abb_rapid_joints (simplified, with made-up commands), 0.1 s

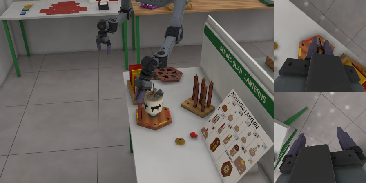R joints -23 17 -15 121 66 -100 -46, 260 -293 132, 0 0 -100, 0 -100 0, 94. L joints 37 12 16 52 -36 -70 -1, 669 376 175, 32 -10 -94, -30 -95 0, 22. Torso joints 609. Base. Camera 1708 1228 1080, -65 -54 -54, -63 78 -2
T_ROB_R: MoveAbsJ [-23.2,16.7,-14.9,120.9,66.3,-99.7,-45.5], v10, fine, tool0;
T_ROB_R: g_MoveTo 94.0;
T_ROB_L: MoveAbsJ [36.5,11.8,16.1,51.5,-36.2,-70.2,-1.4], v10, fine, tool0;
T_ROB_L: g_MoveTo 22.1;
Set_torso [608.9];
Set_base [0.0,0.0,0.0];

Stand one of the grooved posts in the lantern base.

T_ROB_L: MoveAbsJ [36.6,12.1,15.4,50.5,-35.5,-69.1,-1.8], v40, fine, tool0;
T_ROB_L: g_MoveTo 16.5;
